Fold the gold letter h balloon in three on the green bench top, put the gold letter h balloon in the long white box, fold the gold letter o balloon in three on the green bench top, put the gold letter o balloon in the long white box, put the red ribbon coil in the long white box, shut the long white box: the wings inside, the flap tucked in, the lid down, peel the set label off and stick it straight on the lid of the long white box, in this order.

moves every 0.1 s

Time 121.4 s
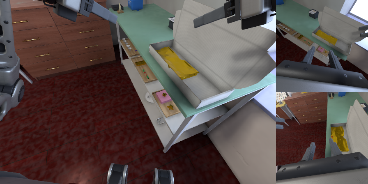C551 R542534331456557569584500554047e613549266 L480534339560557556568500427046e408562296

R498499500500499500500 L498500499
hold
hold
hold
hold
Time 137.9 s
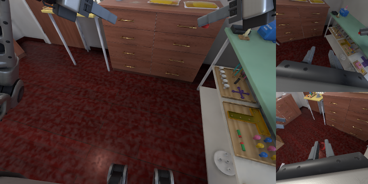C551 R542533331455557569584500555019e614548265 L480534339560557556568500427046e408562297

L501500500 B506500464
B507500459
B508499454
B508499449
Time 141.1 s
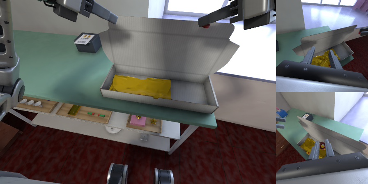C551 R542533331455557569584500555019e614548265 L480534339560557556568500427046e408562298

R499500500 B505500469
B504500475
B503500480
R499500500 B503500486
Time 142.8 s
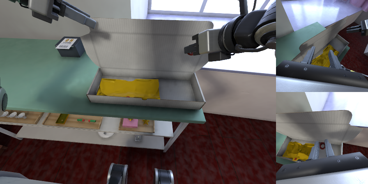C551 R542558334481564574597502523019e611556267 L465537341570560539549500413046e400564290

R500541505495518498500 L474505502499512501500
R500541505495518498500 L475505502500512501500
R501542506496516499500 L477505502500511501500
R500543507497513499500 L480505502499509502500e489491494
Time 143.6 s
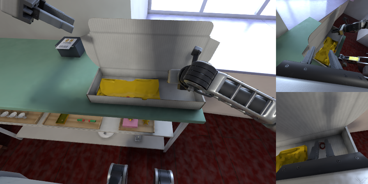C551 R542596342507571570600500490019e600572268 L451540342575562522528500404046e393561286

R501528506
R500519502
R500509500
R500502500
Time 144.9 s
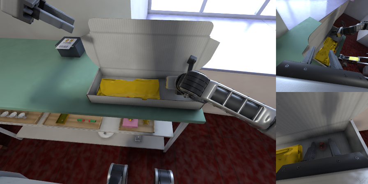C551 R542603343507571571600500490041e599575266 L451540342575562523529500404046e393561286

hold
R500488498
R499468494500499500500
R501456491500497500500
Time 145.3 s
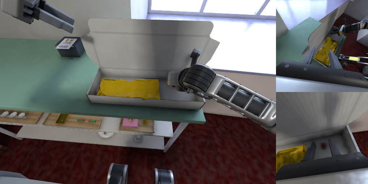C551 R542594341506570571600500492041e600573267 L451540342575562523529500404046e393561286

R504458490500493500500
R506463491501488500500e521477495
R508467492501485500500
R509469493502483500500
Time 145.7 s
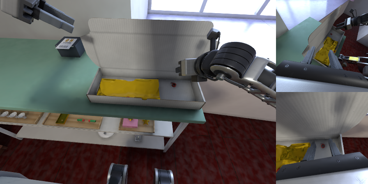C551 R545578337492569572599500511041e608564265 L451540342575562523529500404046e393561286

R510471493502482501500
R511473494501482501500
R511475496501482501500
R511476498501482501500
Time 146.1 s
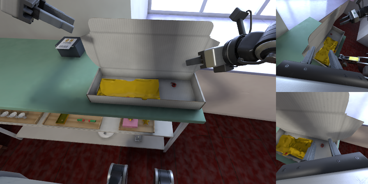C551 R550566335472568568592500538041e618555256 L451540342575562523529500404046e393561286

R512477498502483501500
R513478498502483502500
R513478498501482502500
R512478498501482501500
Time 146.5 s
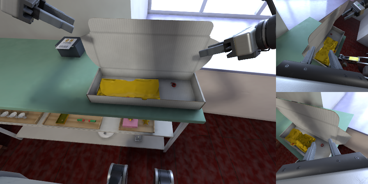C551 R556556334453565559579501561041e622549249 L451540342575562523529500404046e393561286

R512478498502482501500
R512478498502482501500
R513478498501483501500
R513478497501482501503
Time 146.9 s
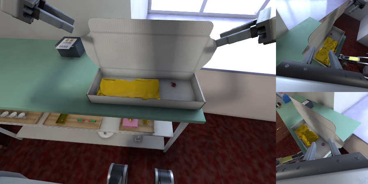C551 R561547333439563548563501578041e622547250 L451540342575562523529500404046e393561286

R513478497502482501500
R509483498501486501500
R504493499
R500499499500499500500
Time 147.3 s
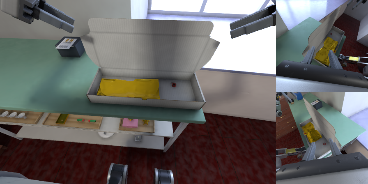C551 R565540332430562536546500589044e621546254 L451540342575562523529500404046e393561286

hold
hold
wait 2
R500498512500493500500 L502497511500507500500e503488510
R499495523500486500500 L504494523500514500500e511478522
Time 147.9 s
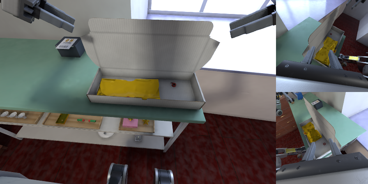C550 R565539334429562533542500591044e619546258 L452539344576562519524500403046e394559288

R498494528500483500500 L504494527500517499500e515474525
R498494526500483500500 L505494525500517499500e516470524
R498493525500484500500 L504493525500516500500e519465524
R498494524500485500500 L503494524500515500500e522464522
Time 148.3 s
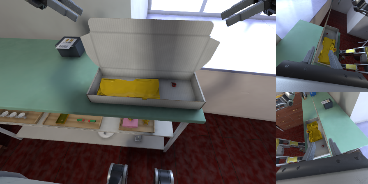C551 R564536345422561513517501598044e607540276 L454536356579561498498499400046e402545299

R499497515501491500500 L502496514501509500500
hold
L500500500
R500499500
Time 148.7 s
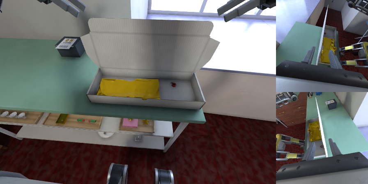C550 R564536349421561507509500600044e602536281 L454535359578562492490500401046e406540302

hold
hold
R490508501500500500495 L510508499500500500494e496503497
R480517502500500500491 L520517498500500500490e496509497
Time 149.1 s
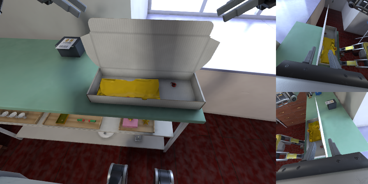C551 R563536349421561508510500600041e602537281 L455536359579561493490501400042e405540302

R476521502 L524520498e500514498
R478519501 L522518499e501511499
R487511500 L513511499e502508500
R496503500 L504504499e501503501
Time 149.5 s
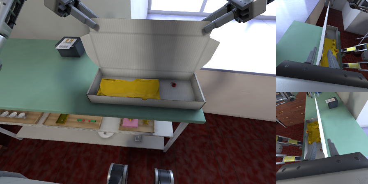C551 R553544350422562508509500600035e601543281 L464544358578562492490500400036e405545301

hold
R500500500500500500488 L500499500500500500488
hold
L500500500
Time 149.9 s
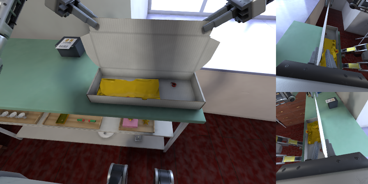C551 R553544350422562508509500600023e601543281 L465544358578562492490500400024e405545301

hold
R500500500499500500488 L500500500500500500488
hold
R500500500500500500500
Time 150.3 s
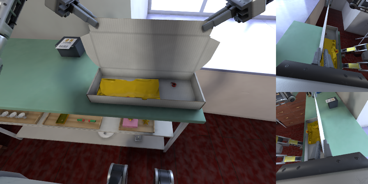C551 R553544350422562507509501600011e601543281 L465544358578562492490500400012e405545301

R500500500501500500488 L500500500500500500488
hold
R501500500500500500500
hold
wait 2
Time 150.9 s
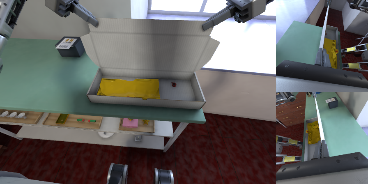C551 R553544350422562507509500600001e601543281 L465544358578561492490500400001e405545301

R501499507494500500500 L500500507494500501500
R501499513489500501500 L500500513488500501500
R501501513490500501500 L500501513490500501500
R501501508494500500500 L500501508494500501500
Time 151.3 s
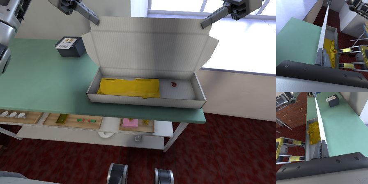C551 R554544354421561500509512599001e594538287 L465544362578561485490488401001e412540305

R501501504500501500500 L500502504500500500500
R501503503505501499500 L500503503505500500500
R501504504509500499500 L500504503509499500500
R501505505512500499500 L500505504512499500500
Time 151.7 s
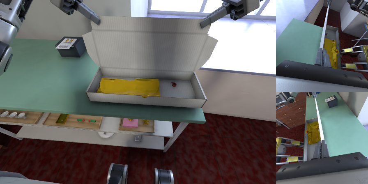C550 R554545355421561502509508599001e594538287 L465545364578561487490492401001e412541305

R501506504515500499500 L500506503514500499500
R501506503516500498500 L500507502516500499500
R500507500517500498500 L499507500518500499500
R500507499518500498500 L499508499518500499500
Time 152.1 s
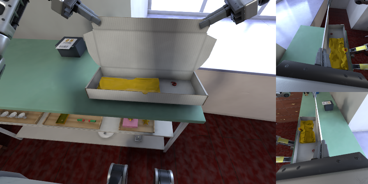C550 R554545356423560519509481598001e601544282 L465545365580560504490519402001e405546301

R500507498518500498500 L499508498518500499500
R500508498518500498500 L499508498518500499500
R500508497518500498500 L499508497518500499500
R500508497518500498500 L499508497518500499500
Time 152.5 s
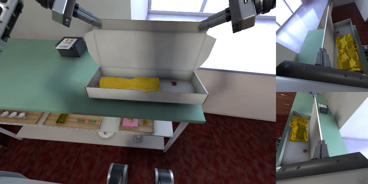C550 R554546355424555536508454588001e607551274 L465546364581554521492546412001e398553294

R500508497518500498500 L499508498517500499500
R500508497517500498500 L499508498517500499500
R500508497517500498500 L499509498518500499500
R500509497517500498500 L499509498518500499500
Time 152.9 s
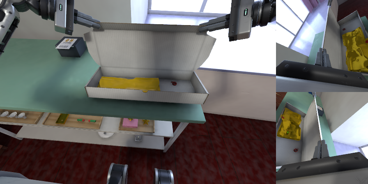C550 R554547354426544550507430571001e611557265 L465547362583544535493570429001e392559287

R500508497517499498500 L499509498517500499500
R500508497517499498500 L499508498517500499500
R500508497517500499500 L499508498517500499500
R500508497517500499500 L499508498517500499500
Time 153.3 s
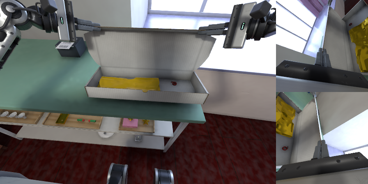C550 R553549353427530561505413549001e613564257 L465549361584530546496587451001e389565279

R500508498517499498500 L499508499517500499500
R500508499517499498500 L499508500517500499500
R500508499517500498500 L499508500517500499500
R500508499517500498500 L500508500517500499500
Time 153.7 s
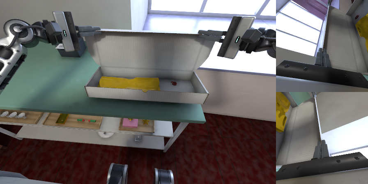C550 R553551352427514567502403523001e612572252 L465551360584514552498597477001e390572273

R500508499517500498500 L500507500517500499500
R500508499517500498500 L500507499517500499500
R500508498517500498500 L500507499518500499500
R500508499515500499500 L500506500515500499500
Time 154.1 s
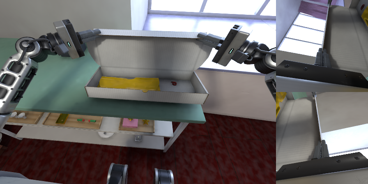C550 R553552352427497569500400495001e605582248 L465553360584497553500600505001e396583268

R500505500502500500500 L500503500502499500500
R500501500489500500500 L500500501489500501500
R500500500483500501500 L500498500483500501500
R500499500482500501500 L500498500482500501500
